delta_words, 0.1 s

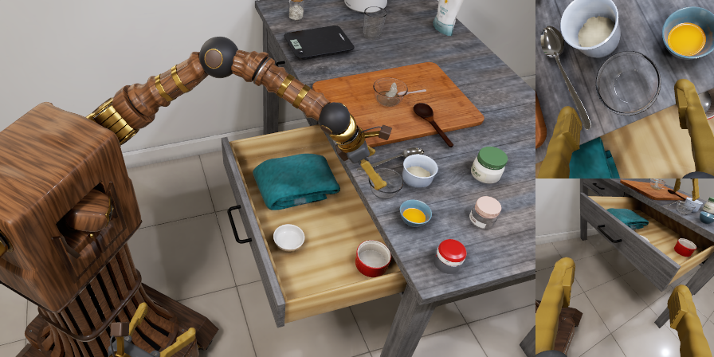R -202 931 485, 43 29 85, 89 3 -46, 100. L 270 912 902, 57 82 6, 9 0 -100, 100. Camera 1781, 0 73 69, 100 0 0

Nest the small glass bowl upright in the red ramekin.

R right 0 tipaway 0 L right 2 down 3 near 1 tipaway 0
